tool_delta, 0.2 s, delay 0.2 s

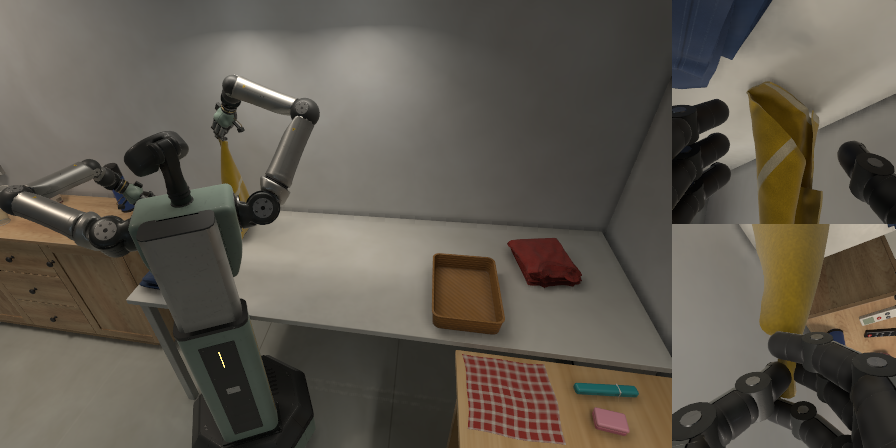R -517 609 1535, -45 82 35, -56 5 -83, 0, tips 0 -5 144, 23 0 142, 0 12 149, -23 -8 141. L -834 871 1421, 63 76 18, -27 0 96, 69, tips 0 44 145, 23 -42 147, 0 -43 147, -23 -42 146. Base. Camera 1108, -4 58 81, 100 7 0

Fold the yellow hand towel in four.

R501502496485499476500t500518489i500500500m500479491r500500500 L500500500500500500501t500500500i500500500m500500500r500500500 B500500500
